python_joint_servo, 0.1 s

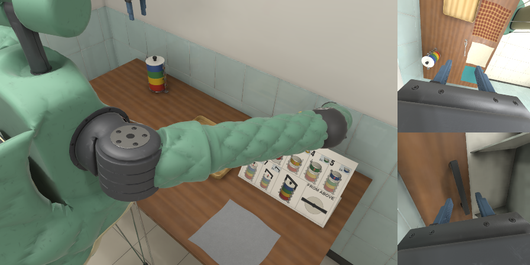R joints 81 28 -121 49 111 -74 99, 930 -376 896, -28 -3 -96, -95 -12 28, 54. L joints 117 70 -101 116 104 -98 -44, 652 409 1411, 0 0 -100, -100 0 0, 55. Torso joints 900. Base. Camera -150 -635 1931, 55 49 -68, 66 -75 -1
right.servo_j([1.413, 0.489, -2.107, 0.849, 1.945, -1.295, 1.735])
right.gripper.move(0.054)
left.servo_j([2.040, 1.221, -1.768, 2.027, 1.810, -1.711, -0.760])
left.gripper.move(0.055)
torso.move(0.900)
base.move(0.000, 0.000, 0.000)

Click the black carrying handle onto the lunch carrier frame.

right.servo_j([1.406, 0.487, -2.105, 0.843, 1.943, -1.293, 1.733])
